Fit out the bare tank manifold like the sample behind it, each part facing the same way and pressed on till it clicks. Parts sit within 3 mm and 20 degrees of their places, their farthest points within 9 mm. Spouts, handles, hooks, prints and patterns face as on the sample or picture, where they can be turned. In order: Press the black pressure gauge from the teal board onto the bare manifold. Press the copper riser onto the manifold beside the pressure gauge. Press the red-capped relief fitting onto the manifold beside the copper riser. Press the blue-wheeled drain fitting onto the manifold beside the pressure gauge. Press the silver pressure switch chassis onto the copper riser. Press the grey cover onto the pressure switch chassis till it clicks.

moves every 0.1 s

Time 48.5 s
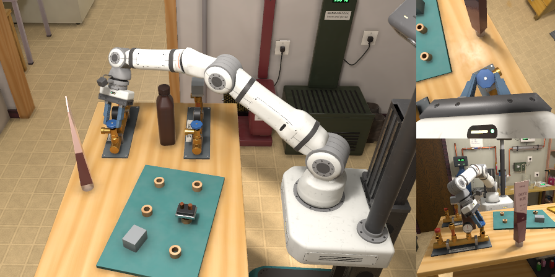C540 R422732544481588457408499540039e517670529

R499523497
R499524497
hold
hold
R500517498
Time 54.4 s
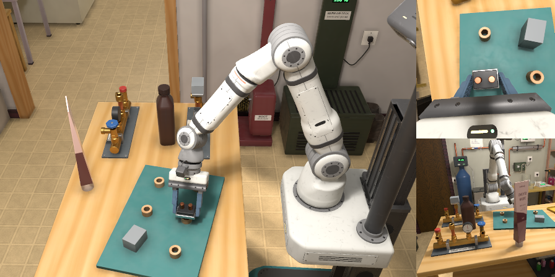C540 R489749460492589454402500518058e556627490

R501500500500500500460
R500500500500500500490
R500498500500500500490
R500491500500500500490
R499481502
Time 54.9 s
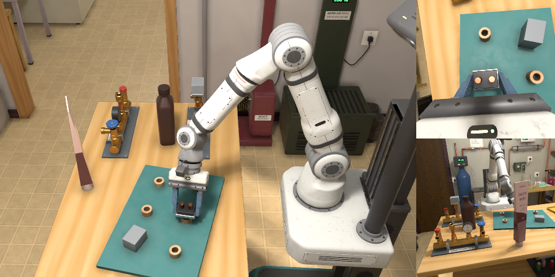C540 R489748460492589454402500518058e557626490

R495473511500503501500
R488470522500508501500
R480475534499512500500
R474481543499514500500
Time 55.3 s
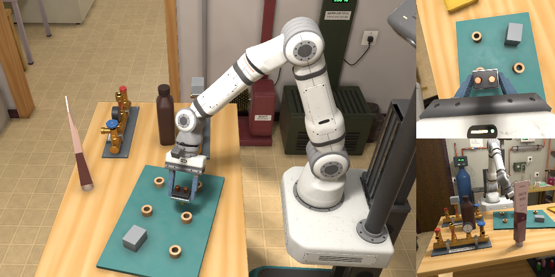C540 R485737469487588455404500528058e563624493

R472485547500516500500
R472485548501517500500
R473485547501517500500
R472485548500516500500
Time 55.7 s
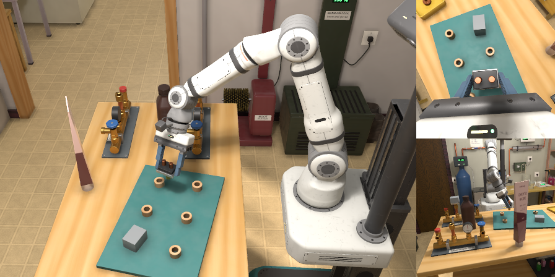C540 R474731487478588459412500547058e562625498

R472485548500516500500
R473485548500516501500
R473484548500516501500
R473485548500517500500
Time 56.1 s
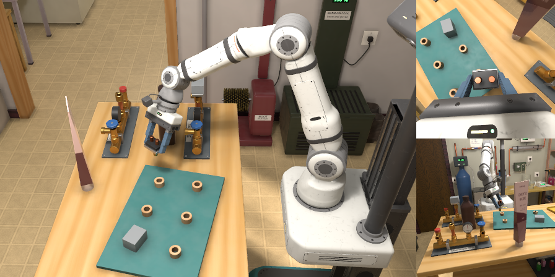C540 R463725507469588465425500566058e558627504

R473485548501517500500
R473485548501516500500
R473484548501516501500
R473485548500516501500
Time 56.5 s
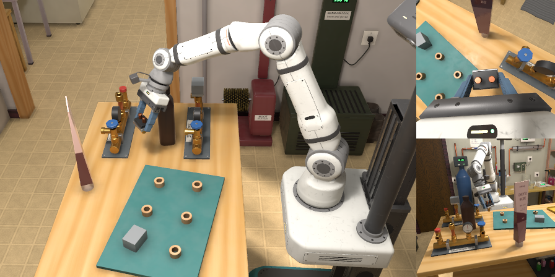C540 R450718531460588475446500584058e552630511

R473486548500516500500
R473487549500517500500
R473490550500517501500
R473492550501516501500
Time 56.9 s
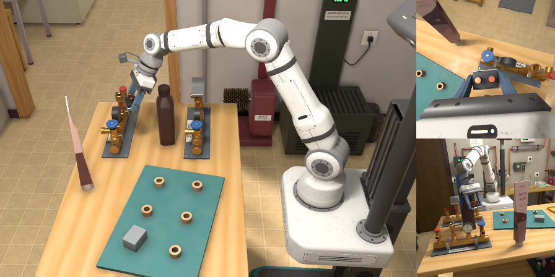C540 R440713549456588483465500594058e545637519

R473495550501516500500
R473497550500517500500
R473499550500516501500
R476500547501515501500
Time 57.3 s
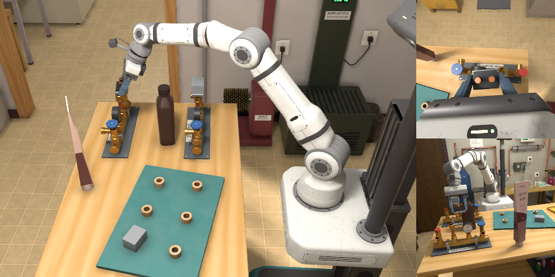C540 R428711571454588494488500599058e534649528

R483506532501511501500
R490511516500506500500
R496508506
hold
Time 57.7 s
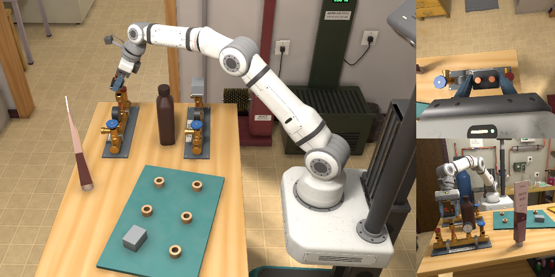C540 R422715583453588501502500600058e529657533

hold
hold
hold
R501504499
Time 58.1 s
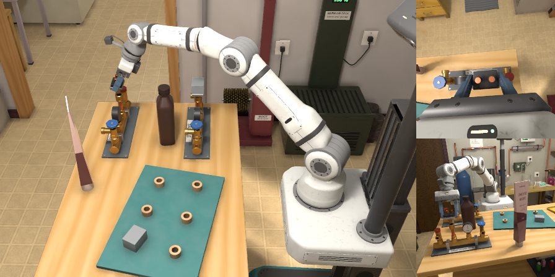C540 R422715583453588501502500600058e529657533

R502508498
R501512499
R500514500
R500518500499500500500
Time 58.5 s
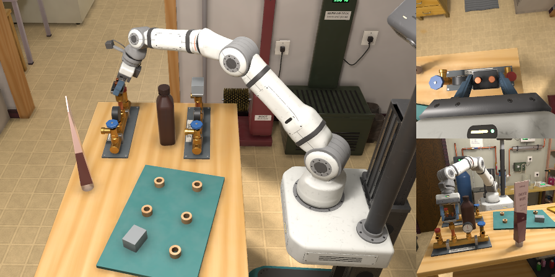C540 R422720583453588501502500600058e528657533

R499518500
R499521499
R498526499
R498527499
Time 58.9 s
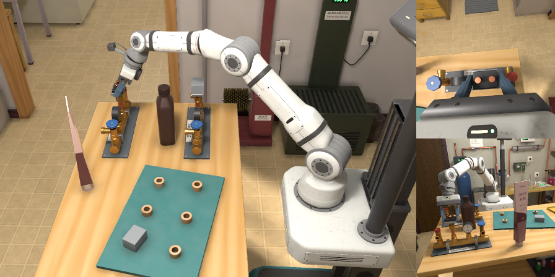C540 R422721583450587502502499600058e529657533

hold
R498526499
hold
R498525499
R499518499
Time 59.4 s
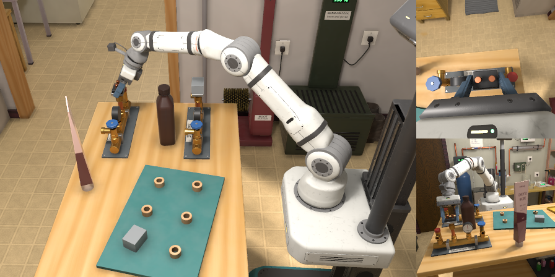C540 R422721583450587501502500600058e529657533

R500510499
R500504500
R501500500
R501499500
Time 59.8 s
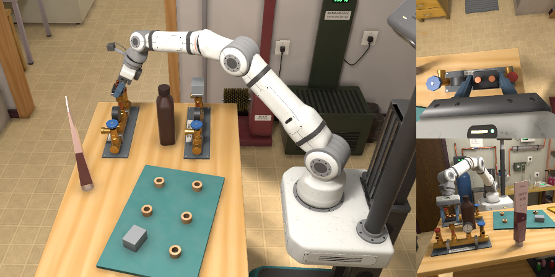C540 R422721583451587501502500600058e529657533

hold
R501498500
hold
R501499500500500498514
hold
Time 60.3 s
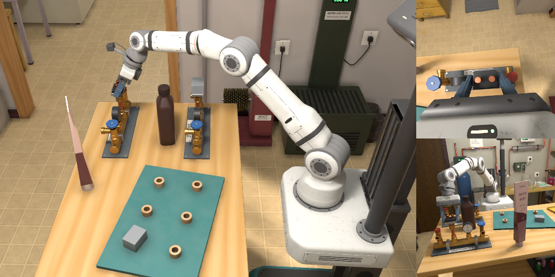C540 R422721583452588501502500600062e529657533

hold
R501501499
R501499499
R505491500
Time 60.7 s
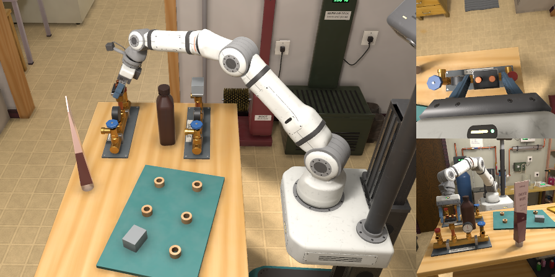C540 R422720583453588501502500600072e529657533

R510482500
R516473498
R519471492500501500508
R517481475500502500500
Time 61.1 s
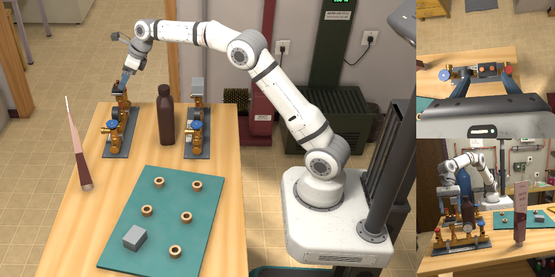C540 R429710581453588502503500600075e534650531

R514495457500504500500
R512505446500505500500
R512507444500505500500
R512509445500505500500
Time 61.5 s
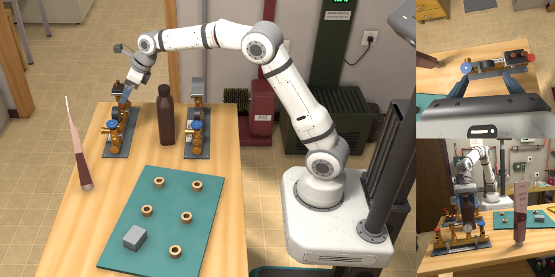C540 R433711561453588505509500600080e543638518

R511510445500505500500
R511511445499505500500
R511512446499505500500
R511514447500505500500
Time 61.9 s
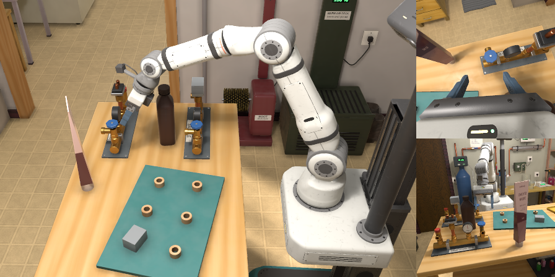C540 R438716535453588508518500598080e549631506

R511515446500505500500
R511515446500505500500
R511515447500505500500
R511514447500505501500
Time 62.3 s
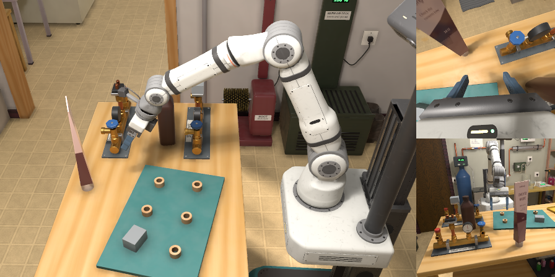C540 R443723512453587512525500597080e553628497

R511515446500505501500
R511515446499505500500
R510515447499505500500
R511515447500505500500
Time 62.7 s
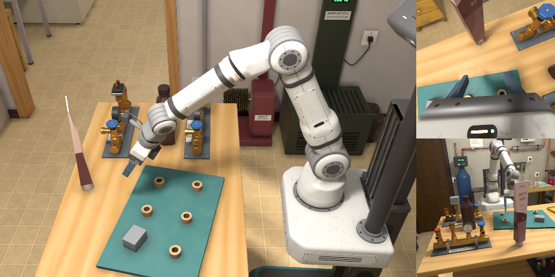C540 R447729491453587515531500595080e553628488

R511515446500505500500
R511516446499505500500
R511516447499505500500
R511515447500505500500
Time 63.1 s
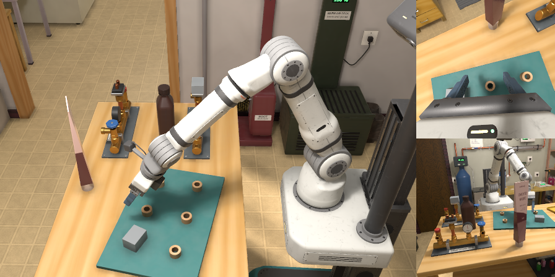C540 R452736465455587519539500592080e551630478

R511515447500505500500
R510515447500505500500
R510514450500505501500
R508511460500504501500
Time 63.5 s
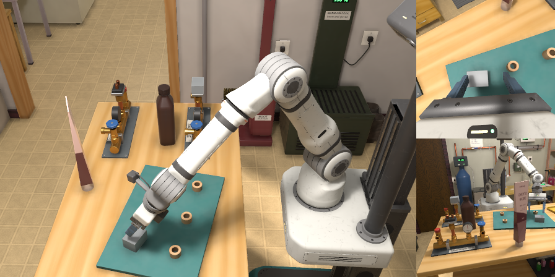C540 R456742443456587523545500589080e548634467

R506507472499502500500
R503504487
hold
R500500500500500500500
hold
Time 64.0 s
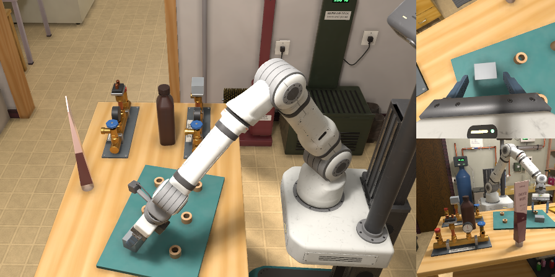C540 R457744438456587523547500588080e547636463

hold
R498504501
R495509503
R492514504
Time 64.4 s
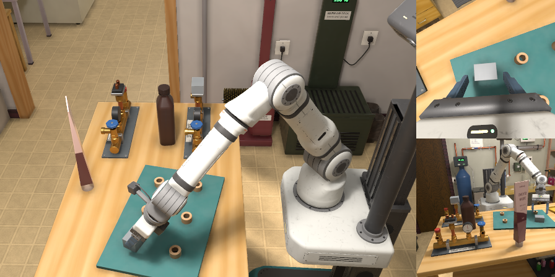C540 R456746439456587523547500588080e546637462

R491516505
R492515504
R494512503
R497506502
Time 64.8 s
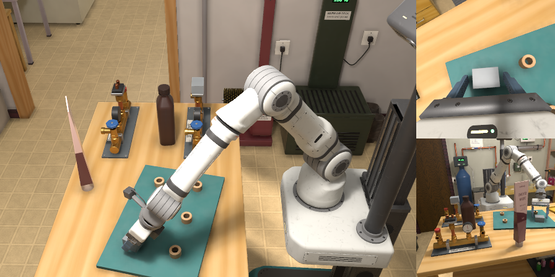C540 R453752440456587523547500588080e541640461

hold
hold
R500499500500500500460
R500500500500500500460
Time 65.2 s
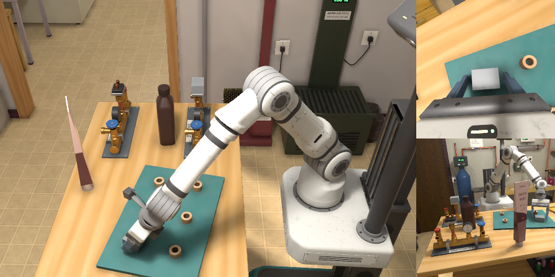C540 R453752441456587523547500588080e541641461

R500500500500500500460
R501500500500500500460
R500499500500500500460
R500499500500500500460
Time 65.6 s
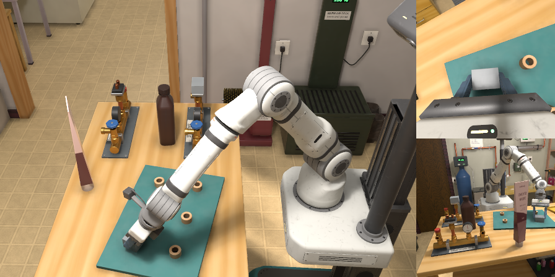C540 R453752441456587523547500588057e541641461

R500498500500500500490
R500490500500500500490
R500480501500500500490
R498472511500499500500
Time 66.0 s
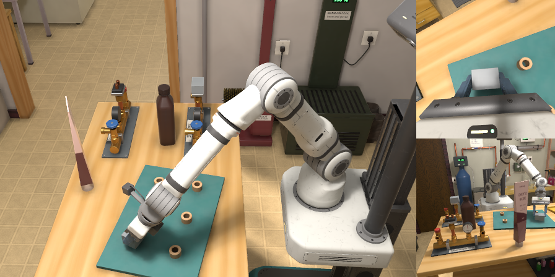C540 R452747441456587523546500589057e543639462

R495469524500498500500
R492472538500496500500
R490477547500495500500
R489480551500495500500
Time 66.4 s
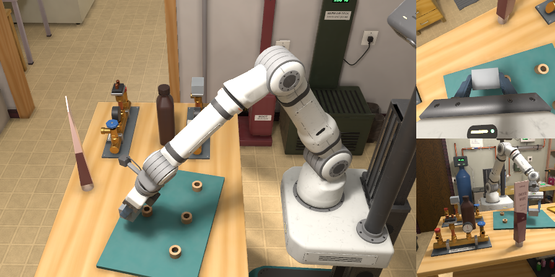C540 R449735458455587520541500591057e548633472

R488480551500496500500
R489479551500496500500
R489479551501495500500
R489479551501495501500
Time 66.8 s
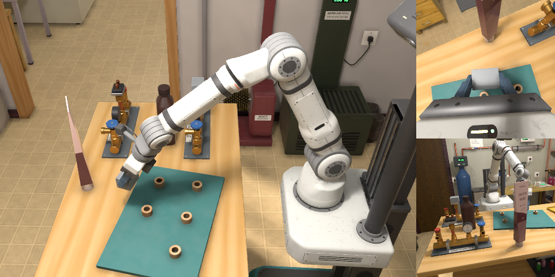C540 R445728477454587517535500594057e551630483

R489480551500495501500
R489479551500495500500
R489479551501495500500
R488479551501495500500
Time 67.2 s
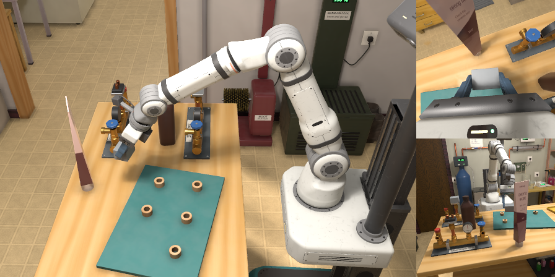C540 R439718502452587514528500596057e553628491

R489480551500495500500
R489480551500495500500
R489480551500495500500
R489480550501495500500
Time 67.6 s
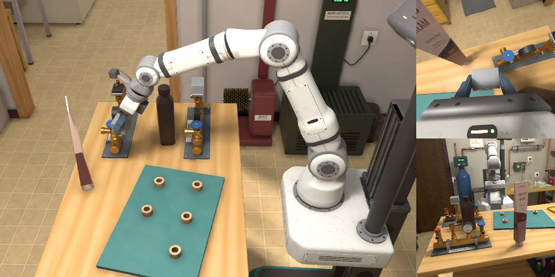C540 R435709524451587510521501598057e551630500

R489480551501495500500
R489482552500495500500
R488484552500495500500
R488488553500495501500
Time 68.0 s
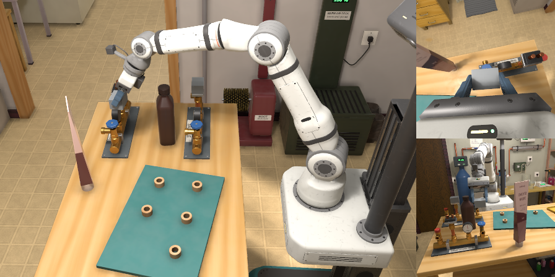C540 R430702546451587506513500599057e546634509

R488491554501496501500
R488494555501496500500
R488497554500495500500
R488499554500495500500
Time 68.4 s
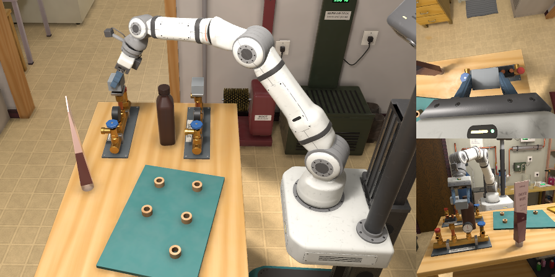C540 R425700569451587503506500600057e537643522

R489501551500496500500
R492507536500497501500
R496512519
R499507507
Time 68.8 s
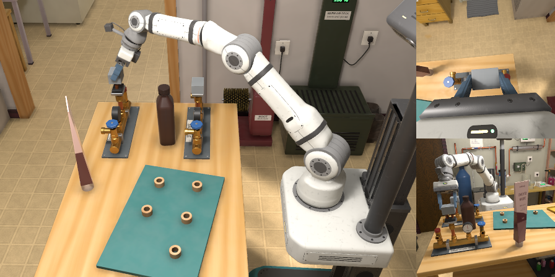C540 R422703583450587501502501600057e531655532

R500502501501500500500
hold
hold
hold
hold
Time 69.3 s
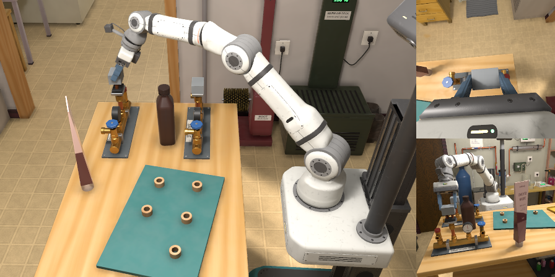C540 R422704583450587501502500600057e530655532

R502504499502500503500
R503508497505500507500
R504509496506500508500
R504510496506500508500
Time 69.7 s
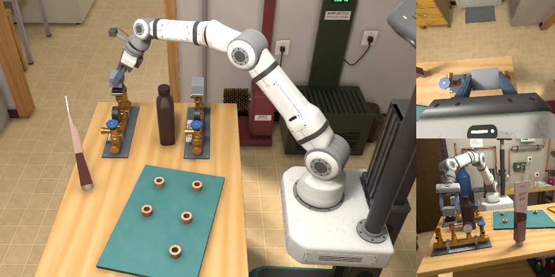C540 R423706582444582506502494600057e535649529

R502512498
R501510499
R500506501
R499503502
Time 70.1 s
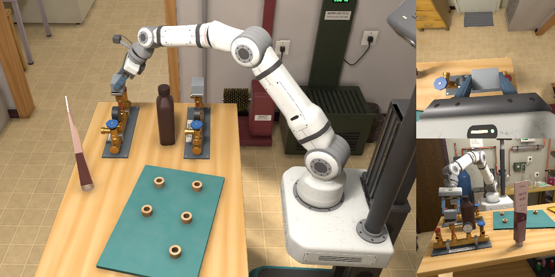C540 R423711581440580509502491600057e537647528

R498500503
R496500504
R496501504
R498502503499500499500
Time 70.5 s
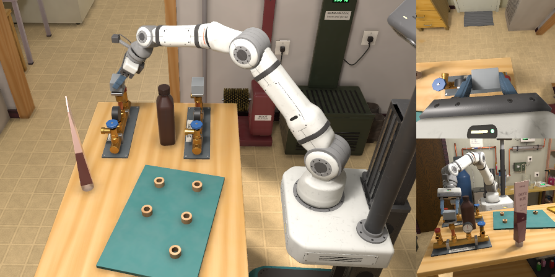C540 R423711582441580508502491600057e535648529

R498504502497501497500
R498506501496501494500
R498510500495500493500
R499513499496500494500
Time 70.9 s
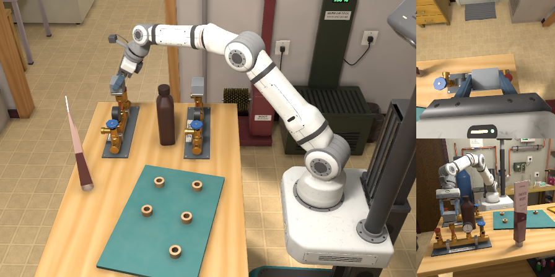C540 R422713583447585503502498600057e532653531

R498519499497500496500
R497526499
R497528499
hold
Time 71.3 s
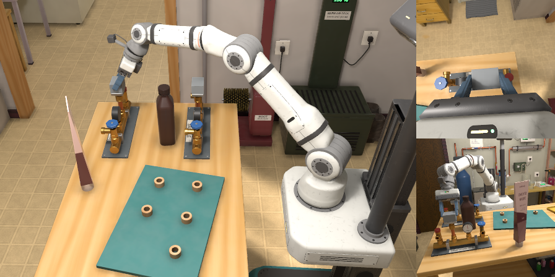C540 R422713583448586502503499600057e530655533

hold
R498519499
R499511499
R500505500
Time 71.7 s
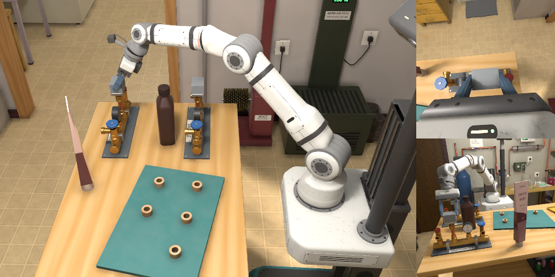C540 R422713583449586502503499600057e531655532

R500500500
R501499499
hold
hold
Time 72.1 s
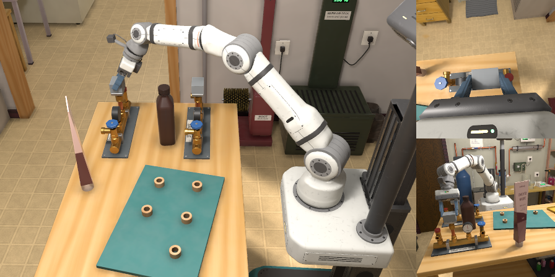C540 R422713583449586502503500600057e531654532

R501499499500500499516
hold
hold
hold
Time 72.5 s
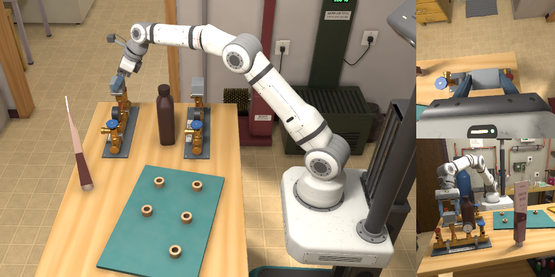C540 R422713583449586502503499600067e531654532

hold
R500500501
R502496501
R505491500
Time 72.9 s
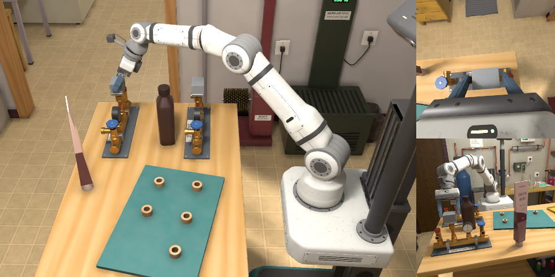C540 R422713583450586502503500600073e531654532

R510482499
R514473499
R515466500500500500525
R514463500
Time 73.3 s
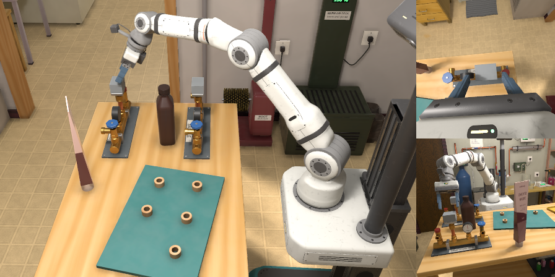C540 R427702583450586502503500600073e535649531

R512467500
R509476500
R505486500
hold
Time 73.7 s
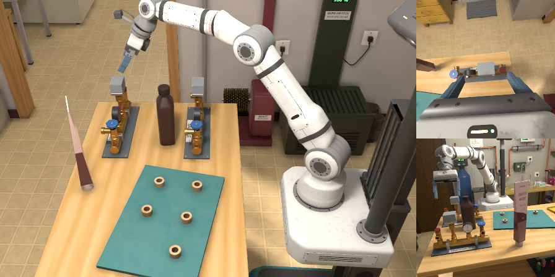C540 R431691583450586502503500600098e538646530

R500499500
hold
hold
hold
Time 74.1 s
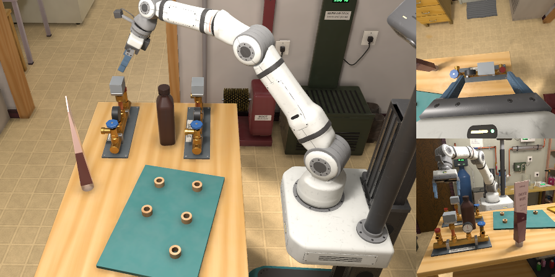C540 R431691583450586502503500600098e538646530

hold
hold
hold
hold
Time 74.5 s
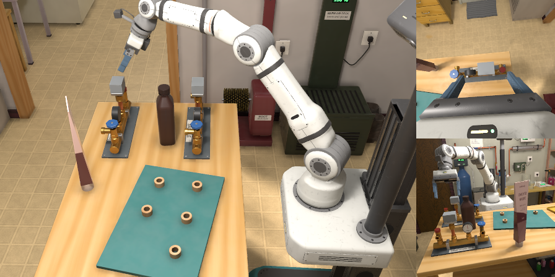C540 R431691583450586502503500600098e538646530

done
